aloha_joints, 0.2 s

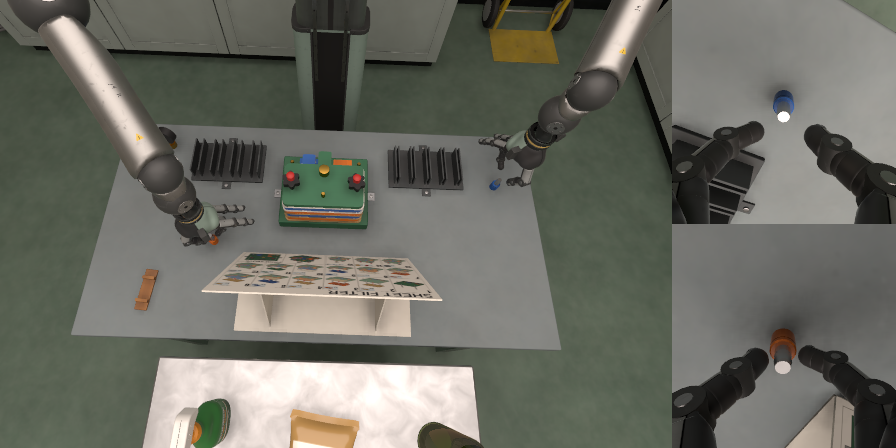R joints 86 33 -125 76 -53 4 12, 570 -274 39, 0 0 -100, -56 83 0, 22, tips 0 -21 145, 23 100 132, 0 19 147, -23 102 129. L joints 92 79 -124 106 -58 -8 -44, 381 475 81, 0 0 -100, 93 37 0, 30, tips 0 25 145, 23 -103 129, 0 -23 146, -23 -102 129. Torso joints 862. Base. Camera 869 26 906, -37 1 -93, -3 100 3
[1.603, 1.387, -2.169, 1.850, -1.020, -0.146, -0.772, 0.23, 0.000, 0.025, 0.145, 0.023, -0.103, 0.129, 0.000, -0.023, 0.146, -0.023, -0.102, 0.129, 1.495, 0.570, -2.175, 1.330, -0.927, 0.078, 0.214, 0.17, 0.000, -0.021, 0.145, 0.023, 0.100, 0.132, 0.000, 0.019, 0.147, -0.023, 0.102, 0.129, 0.862, 0.000, 0.000, 0.000]

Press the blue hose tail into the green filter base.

[1.603, 1.387, -2.169, 1.850, -1.020, -0.146, -0.772, 0.24, 0.000, 0.024, 0.145, 0.023, -0.102, 0.129, 0.000, -0.023, 0.147, -0.023, -0.102, 0.129, 1.496, 0.571, -2.174, 1.331, -0.927, 0.078, 0.214, 0.11, 0.000, -0.016, 0.145, 0.023, 0.103, 0.128, 0.000, 0.014, 0.147, -0.023, 0.103, 0.130, 0.862, 0.000, 0.000, 0.000]
